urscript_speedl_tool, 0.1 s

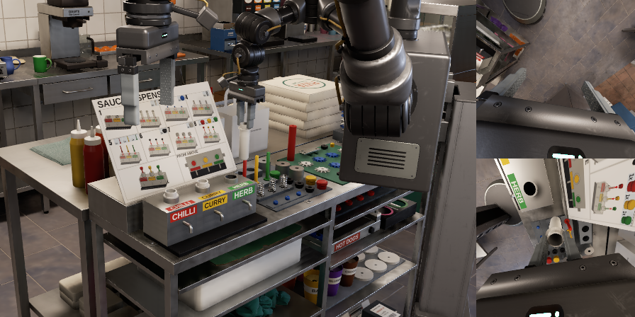R 38 491 1660, -1 100 1, -69 -1 72, 30. L -123 223 825, 0 100 0, -30 0 -95, 110. Base. Camera 746, 1 34 94, 100 -3 0

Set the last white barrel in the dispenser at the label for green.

speedl(in_tool([0.123, -0.106, -0.007, 0.00, 0.00, 0.00]), a=5) # right
rq_move(199) # right
speedl(in_tool([0.000, 0.000, 0.000, 0.00, 0.00, 0.00]), a=5) # left
rq_move(0) # left
set_base([0.000, 0.000, 0.00])
